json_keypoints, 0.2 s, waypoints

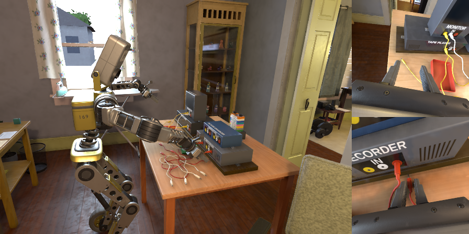R 550 -323 818, 72 -3 -70, -4 -100 0, 19. L 454 366 999, 74 -20 -64, -26 -96 0, 47. Base. Camera 27 -1261 1409, 33 89 -31, 94 -34 2
{"right": {"points": [463.7, -320.1, 901.4, 550.3, -303.9, 817.6, 548.8, -342.4, 817.4]}, "left": {"points": [365.5, 390.7, 1076.2, 445.3, 334.1, 999.0, 463.0, 398.6, 998.9]}, "base": [0.0, 0.0, 0.000]}

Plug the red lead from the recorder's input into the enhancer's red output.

{"right": {"points": [463.8, -319.2, 900.8, 550.2, -302.9, 816.9, 548.7, -341.6, 816.8]}, "left": {"points": [365.7, 390.8, 1076.0, 445.4, 334.1, 998.9, 463.1, 398.7, 998.7]}, "base": [-0.1, -0.1, 0.000]}
